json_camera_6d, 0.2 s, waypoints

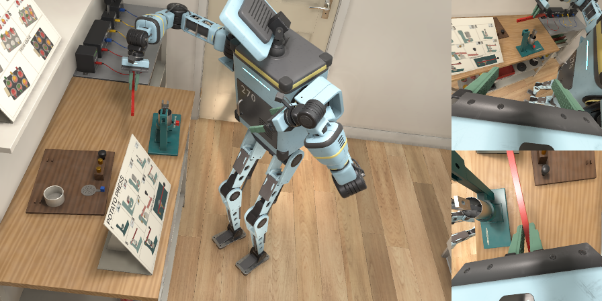R -393 -269 2104, -15 93 33, -97 -7 -23, 11. L 129 -103 1689, -65 5 76, 62 -54 57, 110. Base. Camera 1533, 10 -71 -70
{"right": {"position": [-0.393, -0.269, 2.104], "rotation": [0.194, 0.359, -0.913, -0.970, -0.069, -0.233], "gripper": 0.011}, "left": {"position": [0.129, -0.103, 1.689], "rotation": [-0.436, -0.839, -0.324, 0.619, -0.542, 0.568], "gripper": 0.110}, "base": [0.000, 0.000, 0.000]}

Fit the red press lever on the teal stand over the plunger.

{"right": {"position": [-0.297, -0.291, 2.090], "rotation": [0.103, 0.362, -0.926, -0.989, -0.064, -0.135], "gripper": 0.000}, "left": {"position": [0.129, -0.104, 1.689], "rotation": [-0.426, -0.845, -0.322, 0.617, -0.532, 0.580], "gripper": 0.110}, "base": [0.000, 0.000, 0.000]}
